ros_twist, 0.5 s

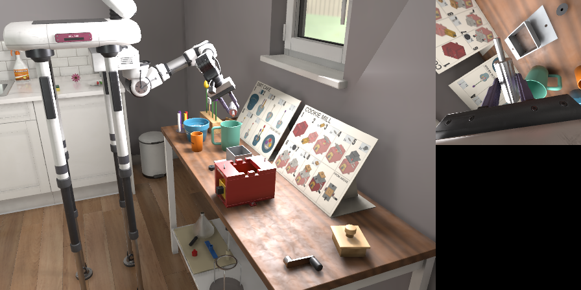R 568 -373 245, 49 -14 -86, -78 37 -50, 33. Base. Camera -55 -1776 716, 34 86 -39, 93 -37 -1

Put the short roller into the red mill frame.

twist: {linear: {x: -0.052, y: -0.226, z: -0.041}, angular: {x: -0.07, y: -0.09, z: 0.28}}
gripper: {position: 0.000}
cmd_vel: {linear: {x: 0.000, y: 0.000}, angular: {z: 0.000}}
